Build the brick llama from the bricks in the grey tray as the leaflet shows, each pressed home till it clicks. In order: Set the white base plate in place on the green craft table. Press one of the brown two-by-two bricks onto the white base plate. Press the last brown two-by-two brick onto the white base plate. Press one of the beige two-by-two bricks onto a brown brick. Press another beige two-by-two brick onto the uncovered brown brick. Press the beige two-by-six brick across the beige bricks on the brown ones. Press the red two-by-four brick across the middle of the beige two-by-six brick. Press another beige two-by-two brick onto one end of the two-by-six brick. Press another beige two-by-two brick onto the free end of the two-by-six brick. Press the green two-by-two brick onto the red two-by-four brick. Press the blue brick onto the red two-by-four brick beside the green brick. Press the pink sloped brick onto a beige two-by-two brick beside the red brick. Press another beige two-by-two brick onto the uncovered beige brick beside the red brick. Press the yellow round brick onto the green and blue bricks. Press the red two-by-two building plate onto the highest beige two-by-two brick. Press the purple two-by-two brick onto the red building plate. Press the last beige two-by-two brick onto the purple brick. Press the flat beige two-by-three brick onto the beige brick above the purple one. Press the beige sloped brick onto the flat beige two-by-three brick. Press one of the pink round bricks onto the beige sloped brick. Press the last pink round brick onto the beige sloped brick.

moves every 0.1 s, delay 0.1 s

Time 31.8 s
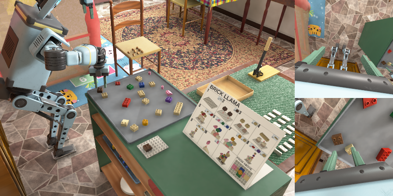C539 R430752585500598481600500499043e390673535 L399688712500600500554500416110e342653763

B501513500
B501509500
hold
hold
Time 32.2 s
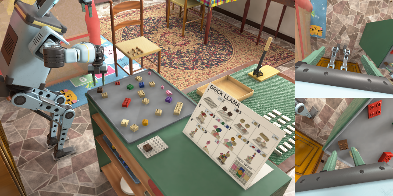C539 R428752589500598481600500499043e388673539 L396688716500600500554500416110e340653766

hold
hold
hold
hold
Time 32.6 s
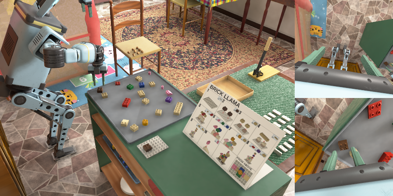C539 R428752589500598481600500499043e388673539 L397688716500600500554500416110e340653766

hold
hold
R500509499
R500518498
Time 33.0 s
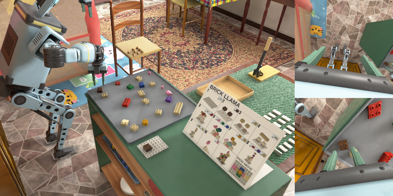C539 R428752589500598481600500499043e388673539 L396688716500600500554500416110e340653766

R501521499
R501519500
R500513500
R500506500
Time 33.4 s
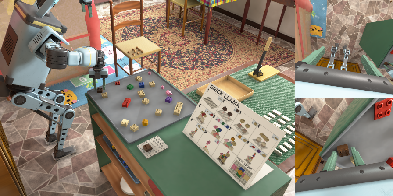C539 R428761589500598481600500499043e392675539 L396688716500600500554500416110e340653766

hold
hold
R500500500501500500460
R500500500501500500460
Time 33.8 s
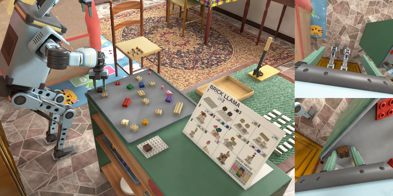C539 R428762589500598481600500499042e392675539 L396688716500600500554500416110e340653766

R500500500500500500460
R500500500500500500490
R500500500500500500490
R500500500500500500490
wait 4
R500492500
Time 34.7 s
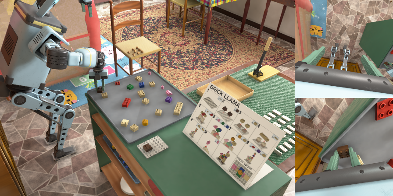C539 R428762589500598481600500499030e392675539 L396688716500600500554500416110e340653766

R501483499
R506477493
R513477486
R520484480e491496498
